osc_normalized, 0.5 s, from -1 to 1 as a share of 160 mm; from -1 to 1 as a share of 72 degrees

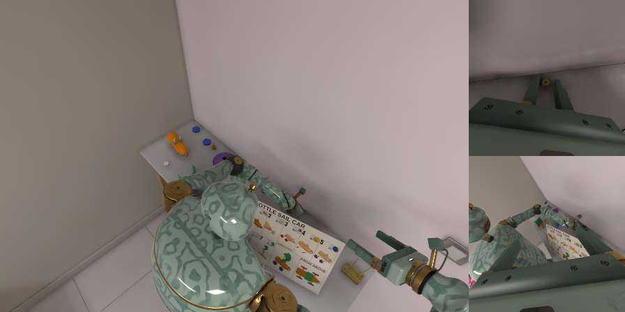R 338 -306 555, 19 89 -41, 88 -34 -32, 110. L 588 -13 21, 57 -19 -80, -33 -94 -1, 28. Base. Camera -110 -269 1230, 43 48 -76, 74 -67 0

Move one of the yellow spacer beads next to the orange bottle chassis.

[0.000, 0.000, 0.000, 0.000, 0.000, 0.000, -1.00, 0.042, -0.015, -0.060, 0.000, 0.000, 0.000, 0.49, 0.000, 0.000, 0.000]
